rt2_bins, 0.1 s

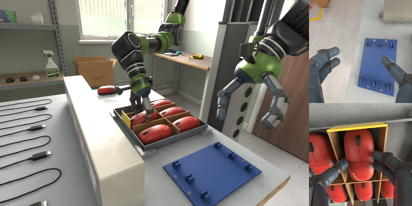R 548 127 50, -13 -3 -99, 1 -100 3, 45, tips 0 -32 145, 12 30 147, -12 31 146. L 470 425 173, 58 30 -76, 10 -95 -30, 79, tips 0 49 146, 12 -48 146, -12 -48 147. Camera 792 585 333, -49 -77 -41, -85 52 4

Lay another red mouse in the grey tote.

0 128 127 129 128 128 128 155 128 128 128 128 129 128 128 129 128 128 128 128 128 128 128 93 128 128 128 128 128 128 128 128 128
